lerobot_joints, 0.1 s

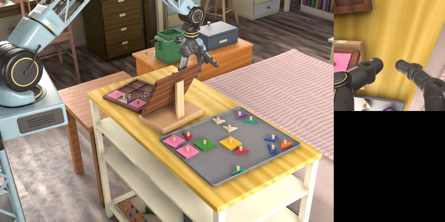R joints -21 52 -7 84 8 45 -5, 793 219 117, 0 0 -100, 96 28 0, 20, tips 0 -23 176, 30 126 156, 0 21 178, -30 126 156. Torso joints 575. Base. Camera -34 -1352 983, 35 79 -51, 90 -43 -4
{"j1.pos": -20.7, "j2.pos": 52.3, "j3.pos": -6.6, "j4.pos": 83.7, "j5.pos": 7.6, "j6.pos": 44.6, "j7.pos": -5.0, "grip.pos": 13, "thumb_x.pos": 0.0, "thumb_y.pos": -22.8, "thumb_z.pos": 175.7, "index_x.pos": 30.3, "index_y.pos": 125.8, "index_z.pos": 156.0, "middle_x.pos": 0.0, "middle_y.pos": 20.7, "middle_z.pos": 177.8, "ring_x.pos": -30.3, "ring_y.pos": 125.9, "ring_z.pos": 155.9, "t1.pos": 574.6, "forward.pos": 0.0, "left.pos": 0.0, "turn_left.pos": 0.0}

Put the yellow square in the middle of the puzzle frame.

{"j1.pos": -16.8, "j2.pos": 55.1, "j3.pos": -6.6, "j4.pos": 78.4, "j5.pos": 7.5, "j6.pos": 46.9, "j7.pos": -7.3, "grip.pos": 13, "thumb_x.pos": 0.0, "thumb_y.pos": -23.3, "thumb_z.pos": 175.8, "index_x.pos": 30.3, "index_y.pos": 127.6, "index_z.pos": 154.1, "middle_x.pos": 0.0, "middle_y.pos": 21.6, "middle_z.pos": 177.8, "ring_x.pos": -30.3, "ring_y.pos": 128.3, "ring_z.pos": 153.2, "t1.pos": 574.6, "forward.pos": -0.1, "left.pos": 0.0, "turn_left.pos": 0.0}
